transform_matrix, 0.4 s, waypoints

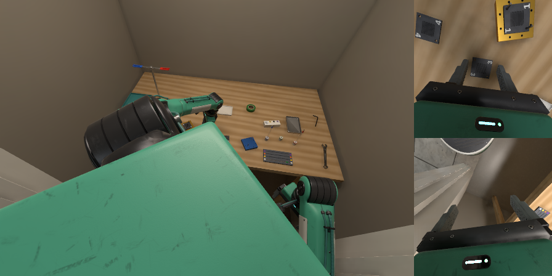R 418 66 1017, 0 0 -100, 0 100 0, 110. L 407 672 847, -25 8 -96, 33 94 -1, 60. Camera 89 68 1683, 28 51 -81, 88 -48 0
right matrix: -1.000 0.001 -0.002 0.418 0.001 1.000 -0.002 0.066 0.002 -0.002 -1.000 1.017; gripper: 0.110
left matrix: -0.908 0.334 -0.252 0.407 0.324 0.942 0.082 0.672 0.265 -0.007 -0.964 0.847; gripper: 0.060

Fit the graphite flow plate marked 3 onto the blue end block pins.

right matrix: -1.000 0.001 -0.001 0.419 0.001 1.000 -0.001 0.066 0.001 -0.001 -1.000 1.017
left matrix: -0.909 0.333 -0.249 0.406 0.322 0.943 0.087 0.672 0.264 -0.001 -0.964 0.815
